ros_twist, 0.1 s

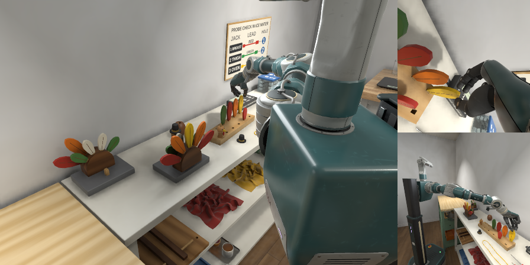R 9 -918 130, -31 -40 -86, 81 -59 -2, 16, tips 15 31 124, 24 62 125, 7 62 125, -10 40 66, -21 39 59. Base. Camera 244 363 619, -2 -88 -48, -100 2 0

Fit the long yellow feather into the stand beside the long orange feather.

twist: {linear: {x: 0.001, y: 0.009, z: -0.085}, angular: {x: 0.00, y: 0.00, z: 0.00}}
gripper: {position: 0.008}
thumb: {thumb_x: 0.000, thumb_y: 0.013, thumb_z: 0.000}
index: {index_x: 0.000, index_y: -0.012, index_z: 0.000}
middle: {middle_x: 0.000, middle_y: -0.012, middle_z: 0.000}
ring: {ring_x: 0.000, ring_y: 0.000, ring_z: 0.000}
little: {little_x: 0.000, little_y: 0.000, little_z: 0.000}
cmd_vel: {linear: {x: 0.000, y: 0.000}, angular: {z: 0.00}}
